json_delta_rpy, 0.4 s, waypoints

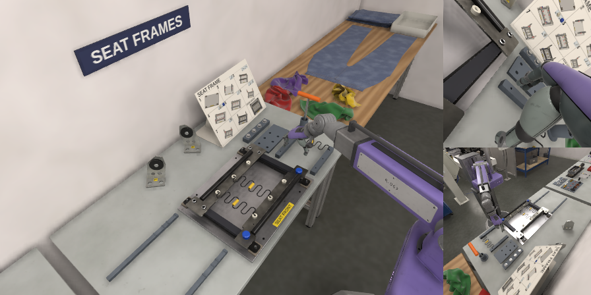R 635 -287 96, -3 -16 -99, 100 -1 -3, 84, tips 15 -2 122, 21 97 121, 4 99 123, -8 31 78, -18 32 70. Base. Camera 271 643 999, 48 -56 -68, -79 -62 -4

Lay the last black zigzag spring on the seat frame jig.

{"arm": {"position": {"x": -15.5, "y": -146.0, "z": -29.6}, "rotation": {"roll": 1.5, "pitch": -1.1, "yaw": 0.0}, "thumb": {"thumb_x": 0.4, "thumb_y": 0.5, "thumb_z": -0.1}, "index": {"index_x": 0.0, "index_y": 0.0, "index_z": 0.4}, "middle": {"middle_x": -0.1, "middle_y": 0.2, "middle_z": 0.0}, "ring": {"ring_x": 0.0, "ring_y": -0.1, "ring_z": -0.3}, "little": {"little_x": 0.2, "little_y": 0.1, "little_z": 0.3}}, "base": {"forward": -0.2, "left": 0.0, "turn_left": 0.0}}
